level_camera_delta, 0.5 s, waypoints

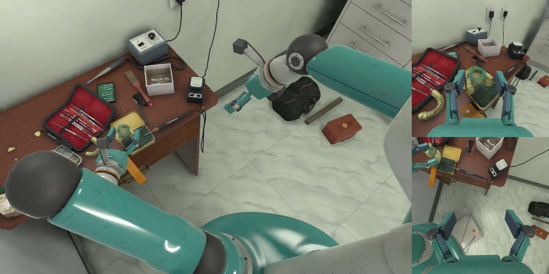R 107 551 426, -39 88 27, 57 0 82, 96. L -217 711 396, 11 24 96, 99 0 -11, 61. Camera 802, 3 88 48, 100 -4 0

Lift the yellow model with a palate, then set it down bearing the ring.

R500500500500500499500 L432539449500474500490
